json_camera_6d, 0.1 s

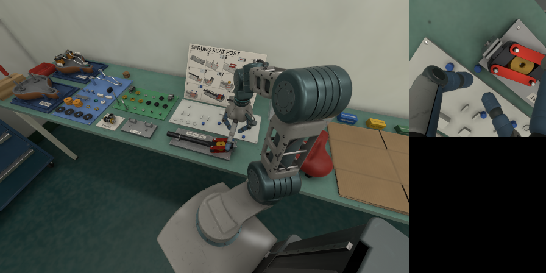R 141 -36 768, 0 61 79, -93 -29 23, 25, tips 0 -22 157, 124 0 138, 0 22 158, -124 0 138. Camera 1463, 0 -61 -79
{"arm": {"position": [0.141, -0.036, 0.768], "rotation": [-0.375, 0.734, -0.566, -0.927, -0.294, 0.232], "gripper": 0.025, "thumb": [0.000, -0.022, 0.157], "index": [0.124, 0.000, 0.138], "middle": [0.000, 0.022, 0.158], "ring": [-0.124, 0.000, 0.138]}}

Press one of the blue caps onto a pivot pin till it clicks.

{"arm": {"position": [0.140, -0.035, 0.769], "rotation": [-0.374, 0.734, -0.567, -0.928, -0.293, 0.232], "gripper": 0.025, "thumb": [0.000, -0.022, 0.158], "index": [0.124, 0.000, 0.138], "middle": [0.000, 0.022, 0.157], "ring": [-0.124, 0.000, 0.138]}}
